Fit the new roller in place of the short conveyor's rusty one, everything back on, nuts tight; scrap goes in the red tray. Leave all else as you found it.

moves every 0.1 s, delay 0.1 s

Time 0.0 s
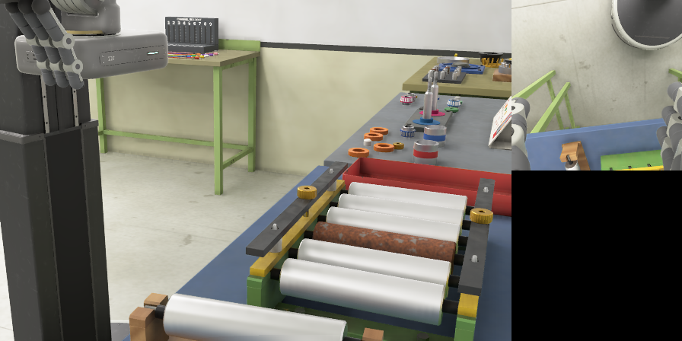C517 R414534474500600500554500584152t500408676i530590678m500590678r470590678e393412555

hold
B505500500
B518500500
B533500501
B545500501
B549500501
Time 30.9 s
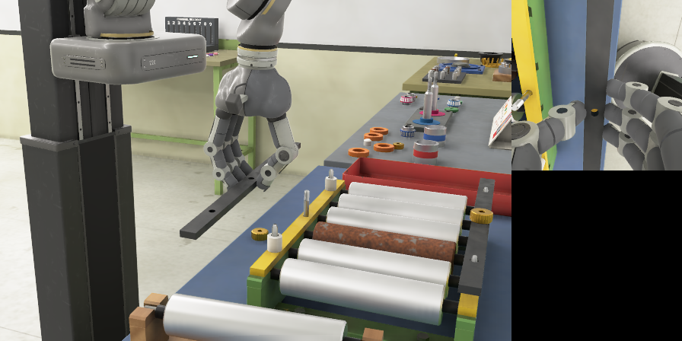C517 R499574488495600507407493537018t500476675i530517678m500517678r470517678e477424536

R497543501
R500540501
R500534501
R500523500
R500512500
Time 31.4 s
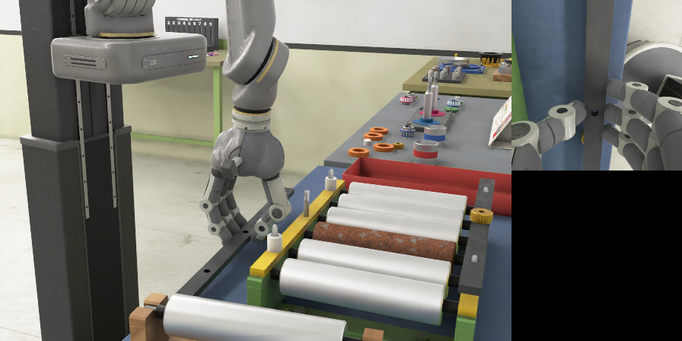C517 R497597489494599508407492537018t500476675i530517678m500517678r470517678e484438523

R500502500
hold
hold
hold
R500500500t500515495i500491497m500491497r500491497
Rt500500499i500499500m500499500r500499500
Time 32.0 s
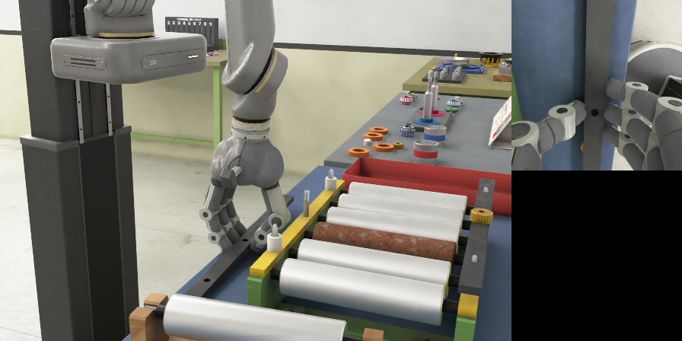C517 R497599489495600508407492537018t500476675i530517678m500517678r470517678e485440521

Rt500498500i500501500m500501500r500501500
Rt500498500i500503500m500503500r500503500
Rt500497500i500504500m500504500r500504500
Rt500495500i500509500m500509500r500509500
Rt500494500
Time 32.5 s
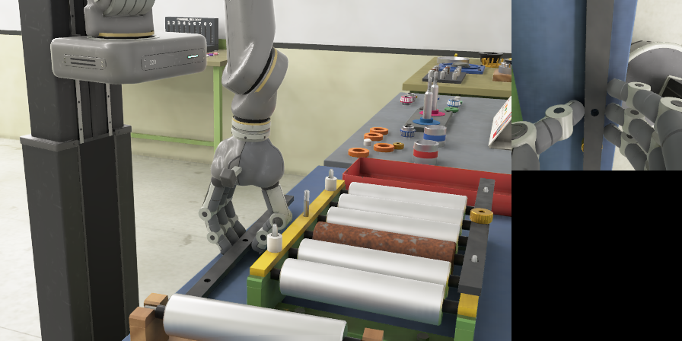C517 R498599489495600508407492537025t500472675i530521678m500521678r470521678e485440521

Rt500497501
Rt500501501r500502500
hold
Rt500502500
hold
hold
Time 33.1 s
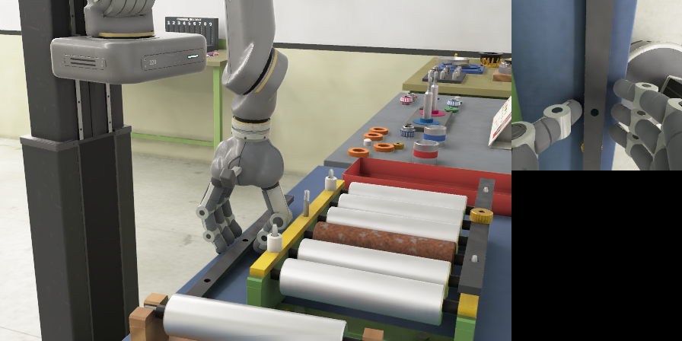C517 R497599489495600508407492537034t500470676i530528678m500528678r470527678e485440521

R500494500
R500486500
R500473500
R500461501499500500500
R500454501e483469526
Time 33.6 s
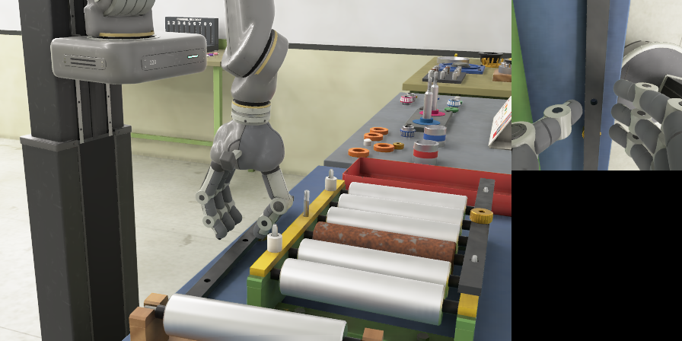C517 R498591488495600507407493537034t500471676i530528678m500528678r470527678e484436524

R502451500e481471526
R510455496499500501500e487478525
R520462492
R533476488499500501500
R542490483498500501500
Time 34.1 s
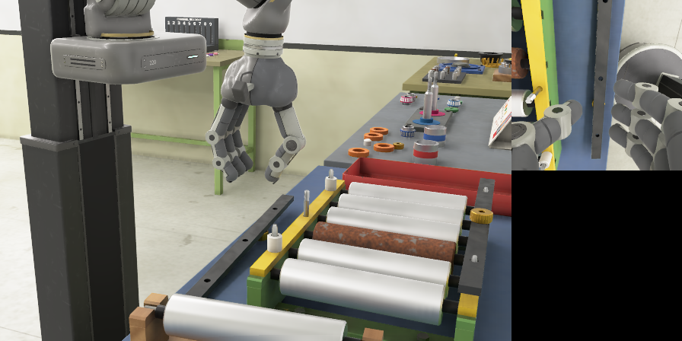C517 R504567486495600505407493537034t500471676i530528678m500528678r470527678e476422538

R542500483
R536507487499500500500
R523518492
R510529496
R503533498
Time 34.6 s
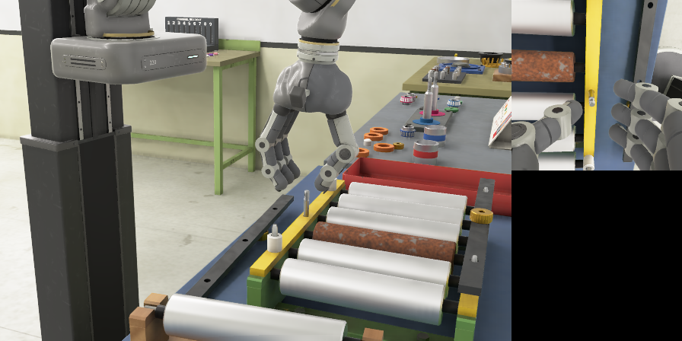C517 R521571479494600503408493538034t500471676i530528678m500528678r470527678e487431536

R501531499
R499524500
R499516501
R499507501
R500502500e498500498
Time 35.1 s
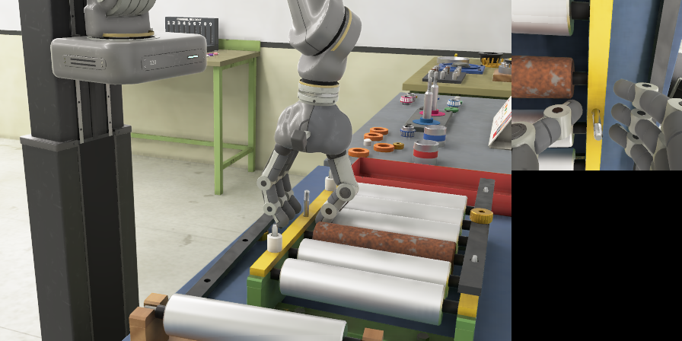C517 R522585479494600503408493538034t500471676i530528678m500528678r470527678e493439530

R500500500e498499498
Re499499500
hold
hold
Rt500505500i500495500m500495500r500495500
Rt500513500i500487500m500487500r500487500
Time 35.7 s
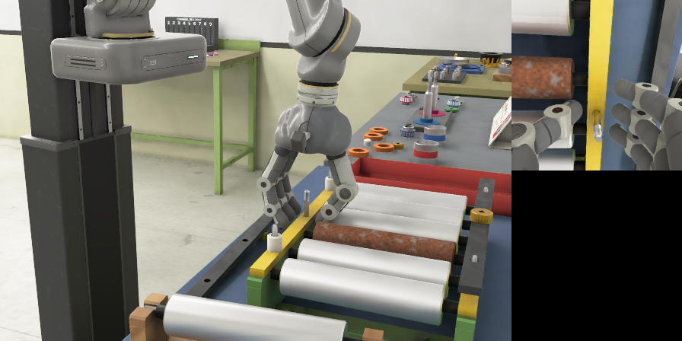C517 R522585479494600503408494538034t500471676i530528678m500528678r470527678e492439530

hold
Rt500508497i500495498m500495498r500495498
Rt500517492i500492496m500492496r500492496
Rt500526487i500488494m500488494r500487494
Rt500526487i500487495m500487495r500486495
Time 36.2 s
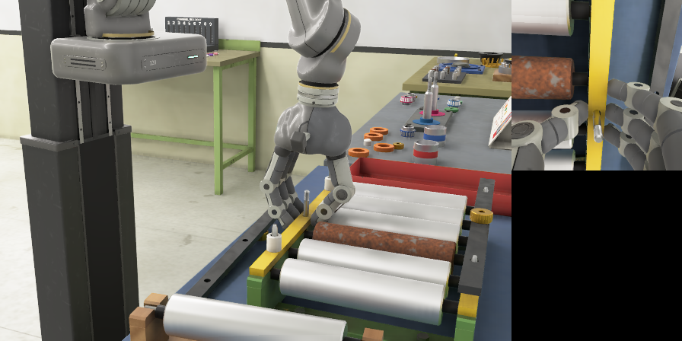C517 R522585479494600503408494538015t500480675i530518677m500518677r470518678e492439530

Rt500526487i500486495m500486495r500486495
Rt500527487i500485495m500485495r500485495
Rr500485494
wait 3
R500498500
hold
R499498500
hold
hold
R500495500
R500491500500500501500
R500486501
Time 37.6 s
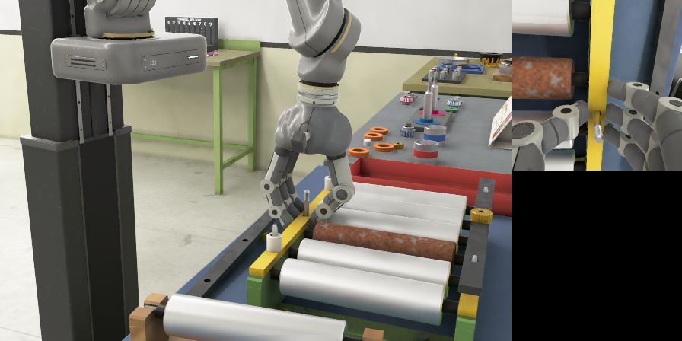C517 R522585479494600503408493538014t500481675i530518678m500518678r470518678e492439530

R500482501500500501500
R500476500
R499474499
R500476500
R500479501
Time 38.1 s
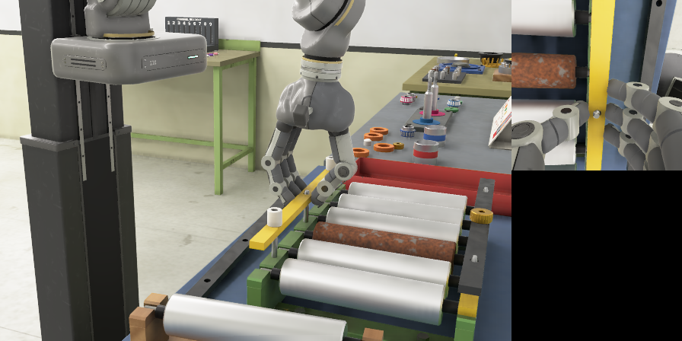C517 R522574479493600503408492538014t500481675i530518678m500518678r470518678e490434534

R500484500
R500489500
hold
hold
hold
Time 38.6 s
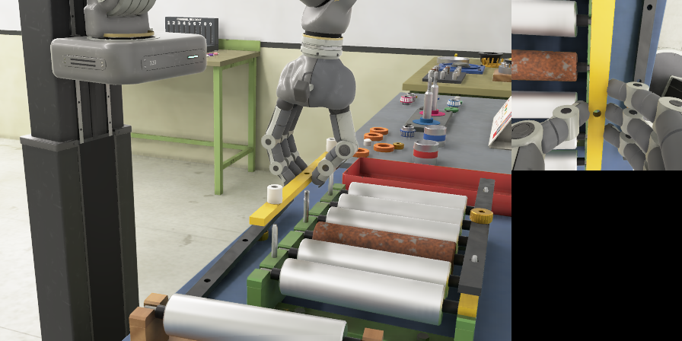C517 R522568479493600503408492538014t500481675i530518678m500518678r470518678e488430537

hold
hold
R500499500
hold
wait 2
R496498502
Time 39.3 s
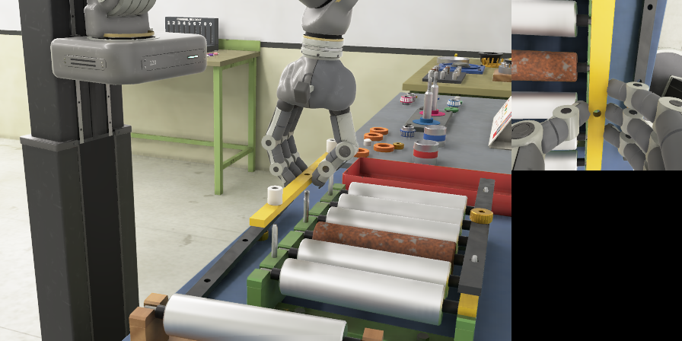C517 R522568479493600503408492538014t500481675i530518678m500518678r470518678e488431537

R493498503
R487498505499500501500
R481497507498500501500e490490504
R474497511498500500500
R468497512497499500500
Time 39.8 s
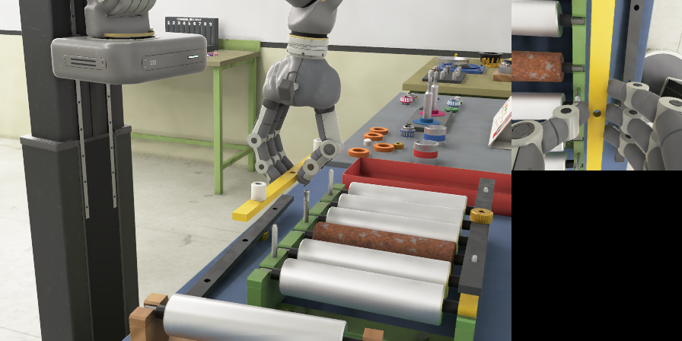C517 R515568482492600501408492538014t500481675i530518678m500518678r470518678e485428538

R467500512497499501500
R470505512498500501500
R477513509498500501500
R484521506
R492530503
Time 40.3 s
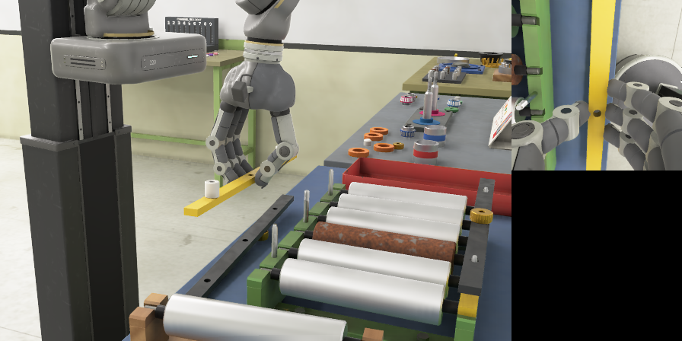C517 R499572488491600496407493537014t500481675i530518678m500518678r470518678e480422542

R497536501501500500500
R499534500503500498500t500526488i500484494m500485494
R499530499505500497500
R498524499506500497500
R499519499506500497500
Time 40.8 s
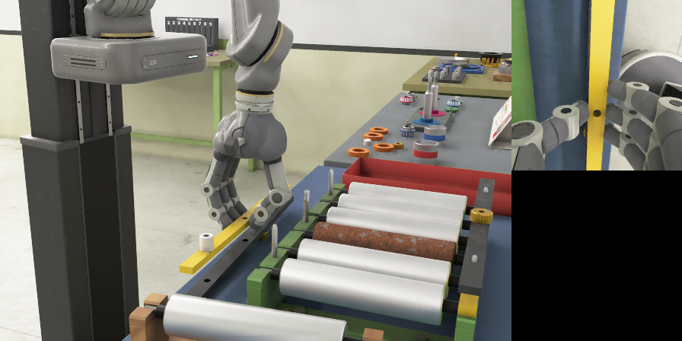C517 R498591488493600502407493537014t500481675i530518678m500518678r470518678e485433529

R500513500e492510480
R500507500501500499500e495505489
Re498502497
R500499501
hold
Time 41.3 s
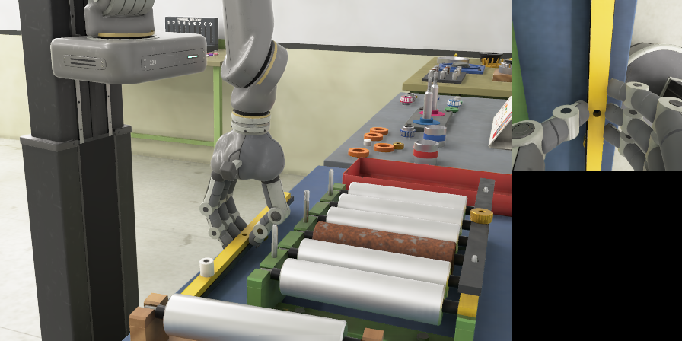C517 R498597488496600506407494537014t500481675i530518678m500518678r470518677e483438521

hold
R500500500t500514495i500492497m500492497r500492497
Rt500499500i500499500m500499500r500499500
Rt500499500i500502500m500502500r500502500
Rt500498500i500503500m500503500r500503500
Rt500497500i500504500m500504500r500504500
